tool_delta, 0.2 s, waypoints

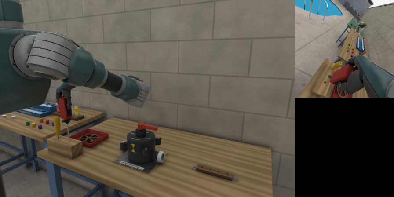R -414 274 968, 0 100 3, -83 -2 55, 37, tips 15 19 125, 21 70 126, 4 72 125, -12 64 122, -28 66 109. Base. Camera 538, 0 24 97, 100 1 0

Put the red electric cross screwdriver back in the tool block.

R500500505500500500485t502524495i500487497m500488496r500500500l500500500 B500500500
